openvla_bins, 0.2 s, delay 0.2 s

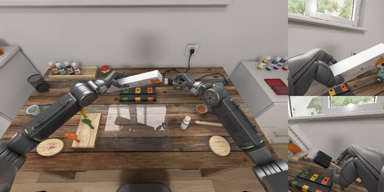R 140 -61 628, -71 20 67, 2 -95 31, 0, tips 14 29 91, 16 45 91, 5 38 52, -8 36 47, -18 35 43. L -81 -67 601, 79 19 59, 0 95 -31, 16, tips 12 -21 105, 17 -57 106, 4 -42 103, -10 -45 102, -24 -48 92. Base. Head 0 52. Camera 1439, 0 -62 -79

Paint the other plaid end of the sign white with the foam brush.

124 126 121 124 128 131 0 128 128 128 128 128 128 128 128 128 128 128 128 128 128 128 128 128 128 128 128 128 5 128 128 128 128 128 128 128 128 128 128 128 128 128 128 128 128 128 128 128 128
